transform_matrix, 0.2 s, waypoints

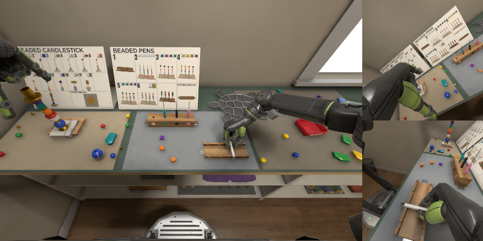R 412 -211 24, -51 3 -86, 8 100 -1, 0, tips 15 37 124, 16 56 125, 7 43 69, -10 40 61, -21 40 54. L 339 319 367, 0 0 -100, -100 0 0, 72, tips 15 12 123, 16 -105 124, 6 -44 75, -10 -40 67, -21 -39 60. Base. Head 0 50. Camera 99 1 564, 64 0 -77, 0 -100 0
right matrix: -0.858 0.080 -0.507 0.412 0.073 0.997 0.033 -0.211 0.508 -0.009 -0.861 0.024; gripper: 0.000; thumb: 0.015 0.037 0.124; index: 0.016 0.056 0.125; middle: 0.007 0.043 0.069; ring: -0.010 0.040 0.061; little: -0.021 0.040 0.054
left matrix: 0.002 -1.000 -0.001 0.339 -1.000 -0.002 -0.003 0.319 0.003 0.001 -1.000 0.367; gripper: 0.072; thumb: 0.015 0.012 0.123; index: 0.016 -0.105 0.124; middle: 0.006 -0.044 0.075; ring: -0.010 -0.040 0.067; little: -0.021 -0.039 0.060
base: 0.000 0.000 0.000
head: 0.001 0.874

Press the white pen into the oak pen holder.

right matrix: -0.860 0.090 -0.502 0.412 0.078 0.996 0.043 -0.209 0.504 -0.002 -0.864 0.049; thumb: 0.019 0.067 0.110; index: 0.022 0.027 0.110; middle: 0.007 0.043 0.065; ring: -0.010 0.041 0.057; little: -0.021 0.040 0.053
left matrix: 0.002 -1.000 0.000 0.339 -1.000 -0.002 -0.002 0.319 0.002 0.000 -1.000 0.367; index: 0.016 -0.106 0.124; little: -0.022 -0.039 0.061
